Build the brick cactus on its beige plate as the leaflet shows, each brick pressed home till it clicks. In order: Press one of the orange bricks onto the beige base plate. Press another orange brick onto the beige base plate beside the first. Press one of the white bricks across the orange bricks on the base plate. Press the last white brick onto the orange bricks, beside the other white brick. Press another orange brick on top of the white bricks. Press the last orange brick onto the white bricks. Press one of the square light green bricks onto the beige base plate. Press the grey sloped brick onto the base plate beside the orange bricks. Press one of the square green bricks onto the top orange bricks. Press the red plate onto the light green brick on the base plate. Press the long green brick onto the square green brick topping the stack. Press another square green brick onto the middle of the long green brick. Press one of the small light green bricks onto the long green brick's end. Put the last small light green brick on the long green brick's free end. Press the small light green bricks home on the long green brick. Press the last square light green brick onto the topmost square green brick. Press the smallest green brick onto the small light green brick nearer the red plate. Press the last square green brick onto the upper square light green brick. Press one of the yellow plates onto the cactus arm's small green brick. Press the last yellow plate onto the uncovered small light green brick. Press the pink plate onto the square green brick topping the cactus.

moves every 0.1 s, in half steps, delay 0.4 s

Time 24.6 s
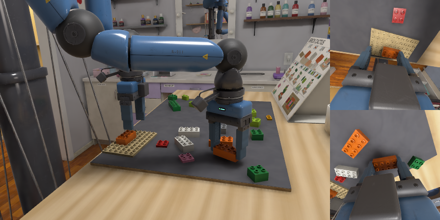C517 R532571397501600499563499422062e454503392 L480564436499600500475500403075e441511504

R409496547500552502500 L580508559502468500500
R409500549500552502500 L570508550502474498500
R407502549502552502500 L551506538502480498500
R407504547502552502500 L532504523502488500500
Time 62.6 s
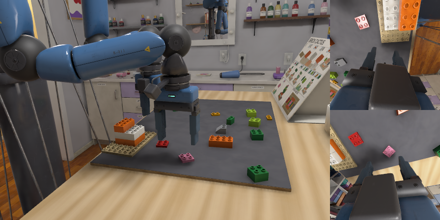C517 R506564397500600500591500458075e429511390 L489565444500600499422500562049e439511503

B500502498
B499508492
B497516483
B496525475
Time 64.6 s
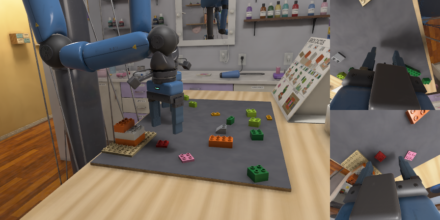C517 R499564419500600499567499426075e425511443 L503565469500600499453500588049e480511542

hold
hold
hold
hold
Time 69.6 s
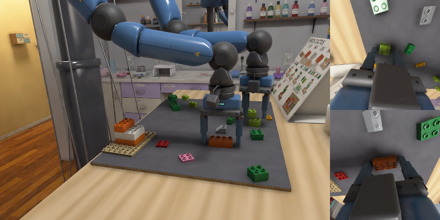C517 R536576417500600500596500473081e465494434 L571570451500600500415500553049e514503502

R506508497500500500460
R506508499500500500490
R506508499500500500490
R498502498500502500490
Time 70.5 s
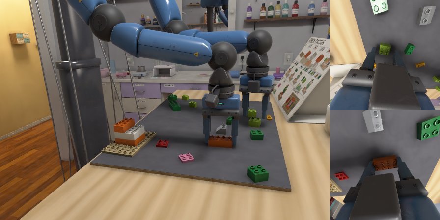C517 R535575417500600500596500471062e462496435 L571570451500600500415500553049e514503502

R430476508502562500500
R428478509500564502500
R428480507500564502500
R428482507500562502500
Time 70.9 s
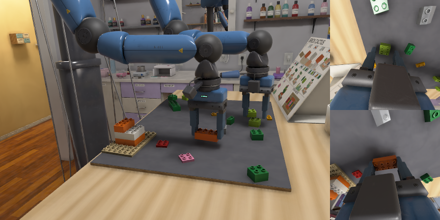C517 R523569418500600500583500445062e447505438 L571570451500600500415500553049e514503502

R426484509500562502500
R424486509500562502500
R426486509500562500500
R426488509500562500500
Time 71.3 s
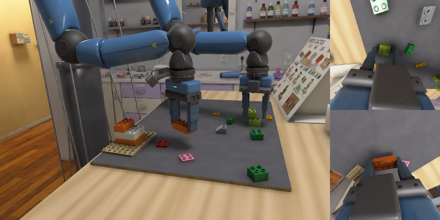C517 R507563420501600500548500412062e431510442 L571570451500600500415500553049e514503502

R428492509500560502500
R436496507502554502500
R452500505502542502500
R468502502500528502500
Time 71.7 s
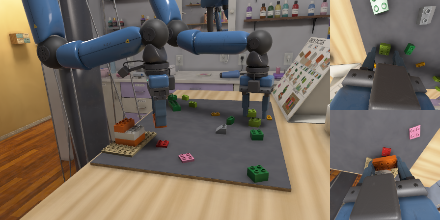C517 R490559423501600500503500400062e415512447 L571570451500600500415500553049e514503502

R484504501498514500500
R496504499
hold
hold
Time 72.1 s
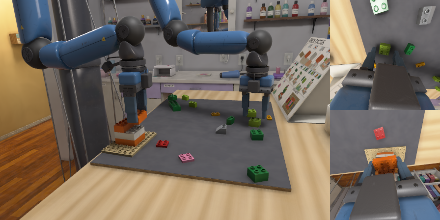C517 R477557424500600501466501406062e405512451 L571570451500600500415500553049e514503502

hold
hold
hold
hold
hold
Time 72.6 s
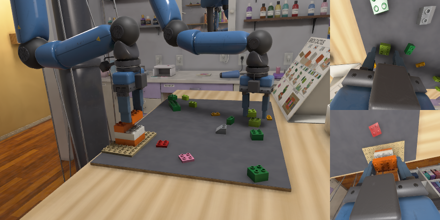C517 R475557425500600500463500407062e404512451 L571570451500600500415500553049e514503502

hold
R500504498
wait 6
R506506501500502502500
R509510504
R507518503
R504526499
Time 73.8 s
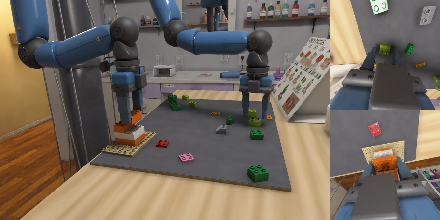C517 R475557425500600500463500407062e404511451 L571570451500600500415500553049e514503502

R500526500
R498522500
R500518498
R502512498
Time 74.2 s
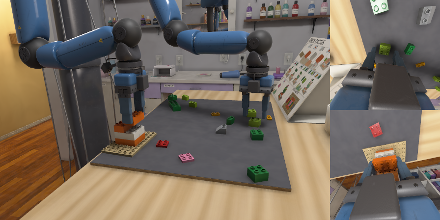C517 R476559425499600500462499407062e405512451 L571570451500600500415500553049e514503502

hold
R502506498
hold
hold
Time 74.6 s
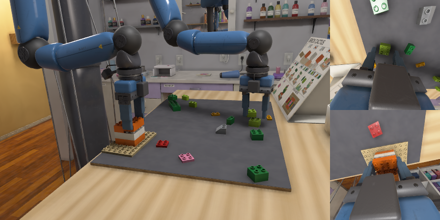C517 R476563426499600500462499407062e404511451 L571570451500600500415500553049e514503502

R502514500
R502522500
R502530498 L503508495
R502536498 L505514493
R502534498 L505528493
R502532498 L507538493
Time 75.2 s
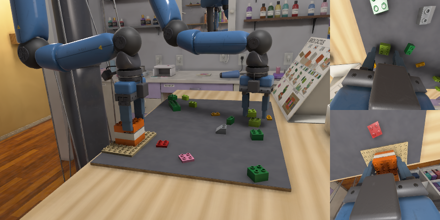C517 R476564426500600499462499407062e404511451 L571570452500600500415500553049e514503502

R502524498 L507532493
R502514500 L507520493
R502508500 L505512495
R502504500
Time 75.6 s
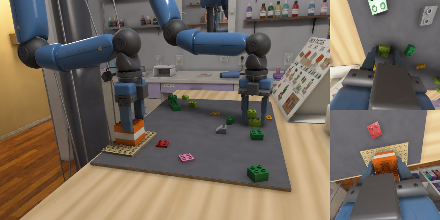C517 R476565425500600499462499407062e404511451 L571573452500600500415500553049e515503501

R502502500
hold
hold
hold
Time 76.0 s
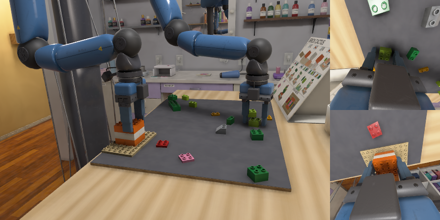C517 R476565425500600499462499407062e404512451 L571576451500600500415500553049e515503501

R502504498500502500513 L504506497500498502460
L504506497500498502460
L503506495500500500460
R502502498
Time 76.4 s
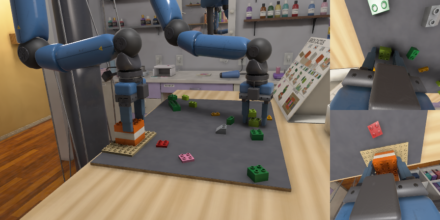C517 R476564426499600500462499407062e404512451 L571576451500600500415500553049e515503501

L504506497
L504506497500500500463
hold
hold
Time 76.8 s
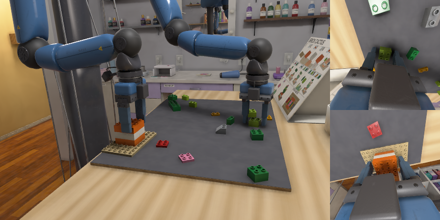C517 R476564426500600500461499408075e404511451 L571576451500600500415500552037e515503501

R504502499 L502504498
R502490500 L493492497
R503474493 L481480495
R505466473502506500500 L458470491500498500500
R507466450502512500500 L435462489500496500500
R509490425500520500500 L417462488500494500500
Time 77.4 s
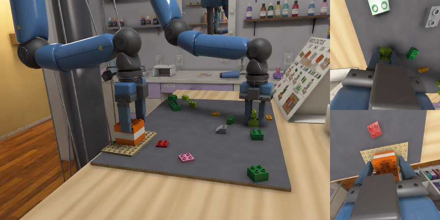C517 R476564426499600500461499408075e404511451 L571575451500600500415500552030e514503501

R512518410500526500500 L405468489500494502500
R513534414500526500500 L398476488500496502500
R511538427498524500500 L398480486500496502500
R507532450498516500500 L396486488500494502500
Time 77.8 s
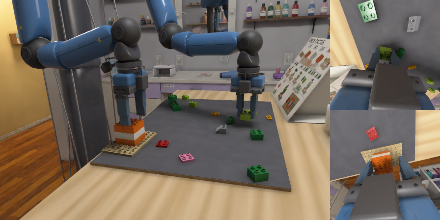C517 R477556418500600500456501410075e410512450 L560567450501600500414501551030e505507506

R505522471498510500500 L394490488500494502500
R504514487 L394492488500494502500
L394494488500494502500
R502504498 L394496486500494502500
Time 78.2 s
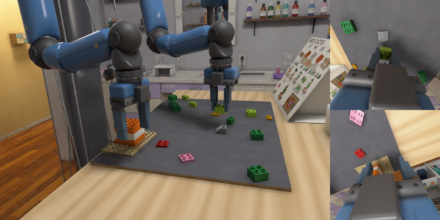C517 R479562402500600501441501419075e416512446 L540561448501600500412501548030e497510511

L394498486500494502500
L394500486500494502500
L396502486500496502500
L405502489500496502500
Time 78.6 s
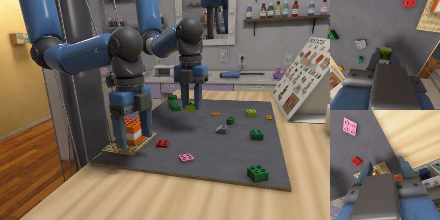C517 R479564399500600500437500422075e418512444 L513558445500600500410500543030e488511518

L417502490498496502500
L441502490498496502500
L464504492
L483504495
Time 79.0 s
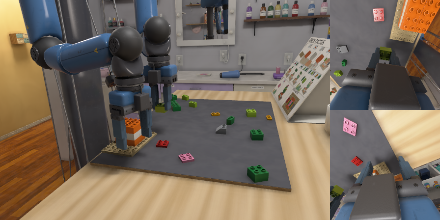C517 R479564399500600500438500422075e418512444 L490557443501600500408500540030e486512519

hold
hold
hold
L502504498
